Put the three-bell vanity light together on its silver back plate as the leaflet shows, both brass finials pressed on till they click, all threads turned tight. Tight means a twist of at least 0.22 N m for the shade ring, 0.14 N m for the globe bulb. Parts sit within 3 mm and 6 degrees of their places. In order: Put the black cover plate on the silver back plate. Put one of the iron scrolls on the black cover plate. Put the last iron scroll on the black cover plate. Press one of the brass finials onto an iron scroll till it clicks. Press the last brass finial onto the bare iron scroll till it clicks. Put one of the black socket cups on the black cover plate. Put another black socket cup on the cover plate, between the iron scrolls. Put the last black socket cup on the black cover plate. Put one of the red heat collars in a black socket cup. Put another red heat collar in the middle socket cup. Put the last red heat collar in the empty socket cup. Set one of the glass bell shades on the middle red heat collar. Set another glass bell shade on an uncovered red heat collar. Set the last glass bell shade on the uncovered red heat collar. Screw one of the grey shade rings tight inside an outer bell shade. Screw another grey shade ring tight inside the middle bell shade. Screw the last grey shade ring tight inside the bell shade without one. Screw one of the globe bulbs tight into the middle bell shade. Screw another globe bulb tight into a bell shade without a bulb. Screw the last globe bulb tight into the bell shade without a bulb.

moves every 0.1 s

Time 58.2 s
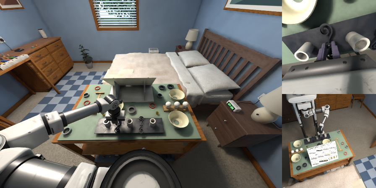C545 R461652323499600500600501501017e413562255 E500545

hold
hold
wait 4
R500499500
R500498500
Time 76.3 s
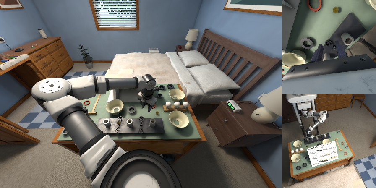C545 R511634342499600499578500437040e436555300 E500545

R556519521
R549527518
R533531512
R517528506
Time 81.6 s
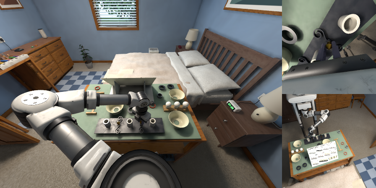C545 R500648324499600500578501437019e425558287 E500545

R500505500
R500505500
R500504500
hold
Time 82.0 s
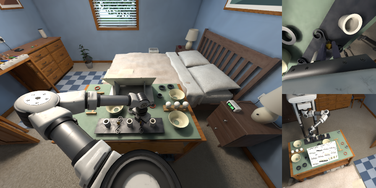C545 R500650324499600500578501437019e425559287 E500545

hold
hold
R499502500
R499503500
R500504500
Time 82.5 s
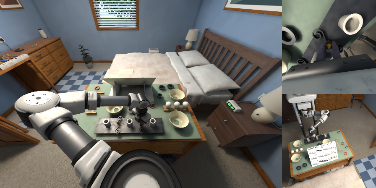C545 R500651324499600500578501437019e425560288 E500545

R500506500
R500508500
R500509500
hold
hold
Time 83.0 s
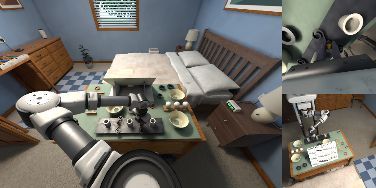C545 R500651324499600500578501437019e425560288 E500545

R500501501
hold
hold
hold
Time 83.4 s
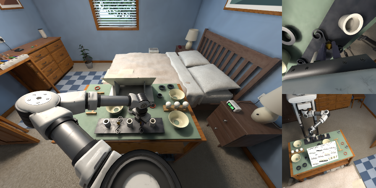C545 R500651324499600500578501437019e425560288 E500545

R500500500
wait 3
R500500500500500500540
R500500500500500500540
R500500500500500500540
R500500500500500500540
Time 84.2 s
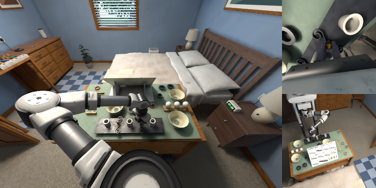C545 R500651324499600500578501437019e425560288 E500545

R500500500500500500540
R500500500500500500540
R500500500500500500540
hold
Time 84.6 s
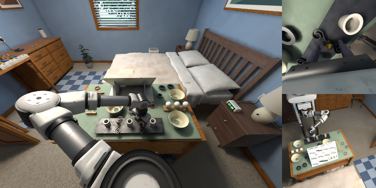C545 R500651324499600500578501437059e425560288 E500545

hold
hold
hold
hold
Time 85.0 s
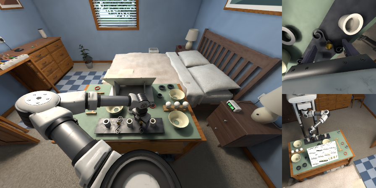C545 R500651324499600500578501437083e425560288 E500545

R500498500
R500491500
R500481500
R500470500
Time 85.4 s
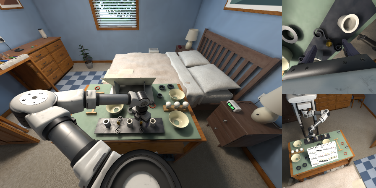C545 R500646324499600500578501437083e425557287 E500545

R500464500
R500468500
R500477500
R500488500
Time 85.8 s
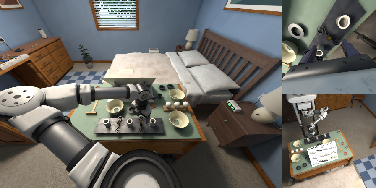C545 R500634324499600500578501437083e425551283 E500545

R500496500
hold
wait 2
B500497500
B501493500
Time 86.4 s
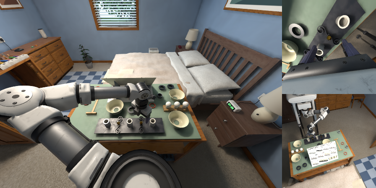C545 R500634324499600500578501437083e425550282 E500545

B502488500
B503484500
B504479500
B505474499
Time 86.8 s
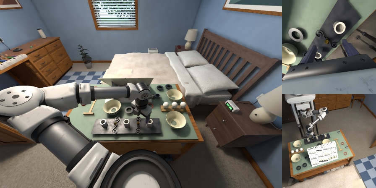C545 R500634324499600500578501437083e425550282 E500545

B505470499
B505467499
B506464500
B507461500
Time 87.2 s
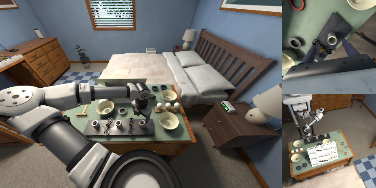C545 R500634324499600500578501437083e425550282 E500545

B507458500
B507456499
B508455499
B508454499
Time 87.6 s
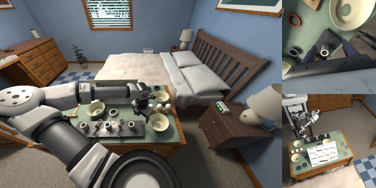C545 R500634324499600500578501437083e425550282 E500545

B508454499
B508454499
B508454500
B508455500
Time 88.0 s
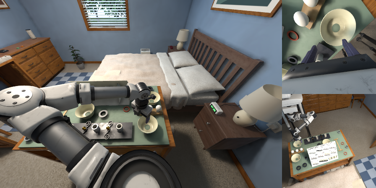C545 R500634324499600500578501437083e425550282 E500545

B507456499
B507459499
B506461499
B506464500
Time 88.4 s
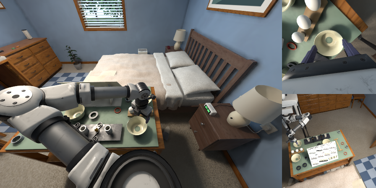C545 R500634324499600500578501437083e425550282 E500545

B506467500
B505472500
B504476499
B503480499
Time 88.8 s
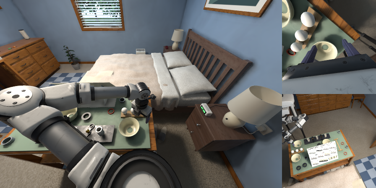C545 R500634324499600500578501437083e425550282 E500545

B503484500
B502489500
B501493500
hold
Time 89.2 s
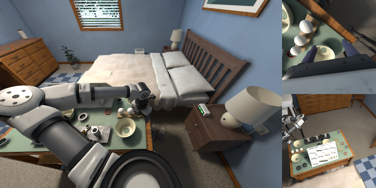C545 R500634324499600500578501437083e425550282 E500545

hold
hold
hold
hold
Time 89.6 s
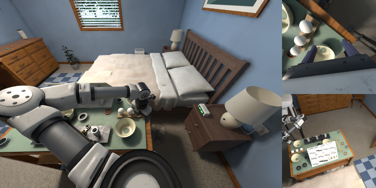C545 R500634324499600500578501437083e425550282 E500545

R497500519500501500500
R493500539
R490500557500502500500
R489500563500503500500
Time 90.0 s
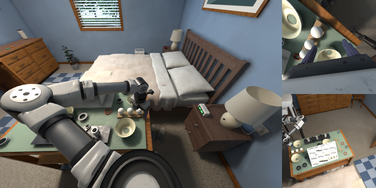C545 R497634337499600500577501436083e427552287 E500545

R489500566500504500500
R489500567501504500500
R489500568501504500500
R488501568501504500500
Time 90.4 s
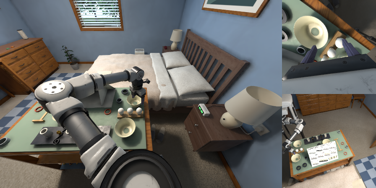C545 R492634364499600499573500432083e434558299 E500545

R488502568501504500500
R488504567501504500500
R489508567501504500500
R489513566501504500500
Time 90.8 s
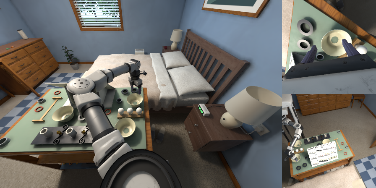C545 R487635391500600499569499428083e446565313 E500545

R490522561501503500500
R491529553501503500500
R494532537
R496531521
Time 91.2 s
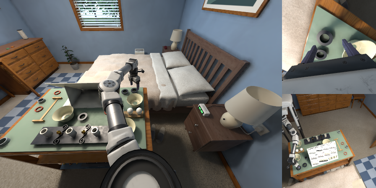C545 R483646412501600499566499425083e465577325 E500545

R498520509
R499509503501501501500
hold
hold
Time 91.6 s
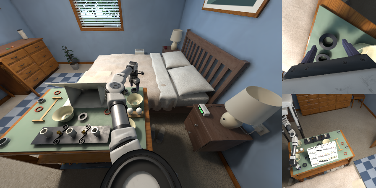C545 R483651415500600500565500424083e469580327 E500545

R498505501
R496511501
R497518501
R499521501
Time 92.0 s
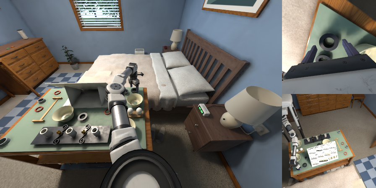C545 R482655415500600500565500424083e469582327 E500545

R501517500
R500510500
hold
hold
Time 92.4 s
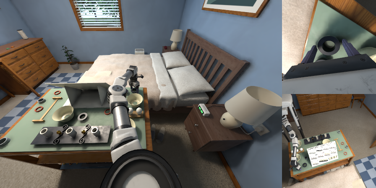C545 R482660415500600500565500424083e470585327 E500545

hold
R500500500500500500460
R500500500500500500460
R500500500500500500460
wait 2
R500500500500500500460
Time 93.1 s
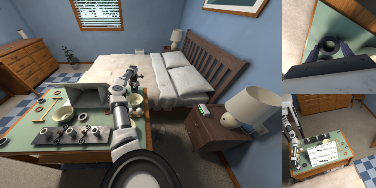C545 R482660415500600500565500424065e470585327 E500545

R500500500500500500490
R500500500500500500490
R500490499500500500490
R499472498
R494454491
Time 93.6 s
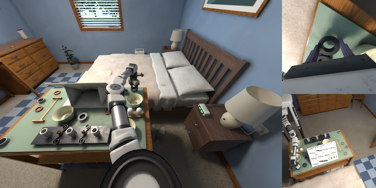C545 R482653414499600500565500424065e469582327 E500545

R489446479
R482450466
R476460456
R472471448
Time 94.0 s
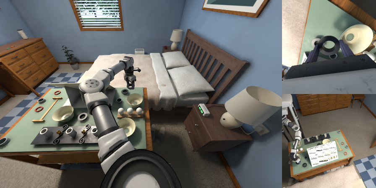C545 R474634400499600501565501424065e450568317 E500545

R470480444
R470487442
R469492441
R469496441
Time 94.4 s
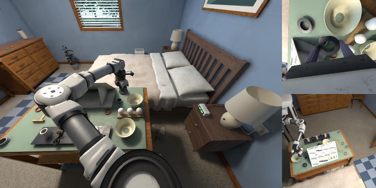C545 R462629376499600501565501424065e431560296 E500545

R469498441
R468500441
R468500440
R468501440
